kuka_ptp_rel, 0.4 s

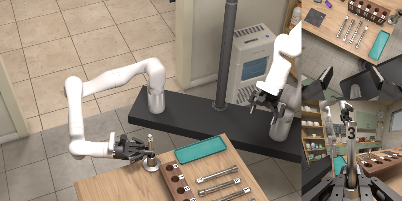R joints -47 86 -71 76 -13 81 107, 518 -212 116, -29 96 1, 96 29 -1, 19. L joints 25 -15 5 101 1 74 4, 355 230 304, 32 -12 -94, -40 -92 -2, 85. Camera 1531 211 1549, -65 -25 -72, -32 95 -4

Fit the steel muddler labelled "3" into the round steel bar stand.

R: PTP_REL {A1 0.06, A2 0.59, A3 0.30, A4 0.00, A5 0.35, A6 -0.14, A7 0.51}
R: GRIP(41.9)
